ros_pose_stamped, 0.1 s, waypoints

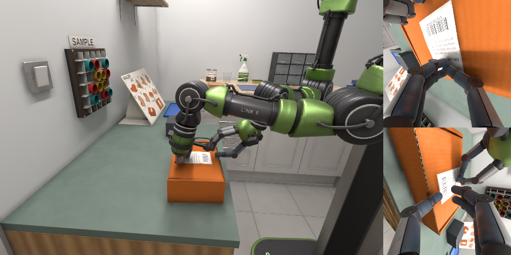R 482 -3 928, 83 2 -56, 56 1 83, 17, tips 0 -18 146, 12 16 146, -12 16 147. L 589 10 910, 0 -62 -79, 34 74 -58, 0, tips 0 0 144, 12 -7 146, -12 -6 146. Base. Camera 570 578 1240, -1 -93 -38, -100 -1 3
right_pose: {position: {x: 0.4824, y: -0.0030, z: 0.9277}, orientation: {x: 0.618, y: 0.630, z: 0.336, w: 0.328}}
right_gripper: {position: 0.0166}
right_thumb: {thumb_x: 0.0000, thumb_y: -0.0176, thumb_z: 0.1456}
right_index: {index_x: 0.0115, index_y: 0.0161, index_z: 0.1465}
right_middle: {middle_x: -0.0115, middle_y: 0.0162, middle_z: 0.1468}
left_pose: {position: {x: 0.5891, y: 0.0098, z: 0.9100}, orientation: {x: 0.164, y: 0.931, z: -0.322, w: 0.056}}
left_gripper: {position: 0.0000}
left_thumb: {thumb_x: 0.0000, thumb_y: -0.0003, thumb_z: 0.1437}
left_index: {index_x: 0.0115, index_y: -0.0069, index_z: 0.1465}
left_middle: {middle_x: -0.0115, middle_y: -0.0059, middle_z: 0.1462}
base: {forward: 0.0000, left: 0.0000, turn_left: 0.000}

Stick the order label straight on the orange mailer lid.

right_pose: {position: {x: 0.4674, y: -0.0080, z: 0.9277}, orientation: {x: 0.618, y: 0.631, z: 0.336, w: 0.328}}
right_gripper: {position: 0.0168}
right_thumb: {thumb_x: 0.0000, thumb_y: -0.0178, thumb_z: 0.1459}
right_index: {index_x: 0.0115, index_y: 0.0162, index_z: 0.1464}
right_middle: {middle_x: -0.0115, middle_y: 0.0159, middle_z: 0.1466}
left_pose: {position: {x: 0.5866, y: 0.0084, z: 0.9042}, orientation: {x: 0.159, y: 0.932, z: -0.320, w: 0.058}}
left_gripper: {position: 0.0002}
left_thumb: {thumb_x: 0.0000, thumb_y: -0.0005, thumb_z: 0.1433}
left_index: {index_x: 0.0115, index_y: -0.0023, index_z: 0.1452}
left_middle: {middle_x: -0.0115, middle_y: -0.0032, middle_z: 0.1452}
base: {forward: 0.0003, left: -0.0004, turn_left: 0.000}
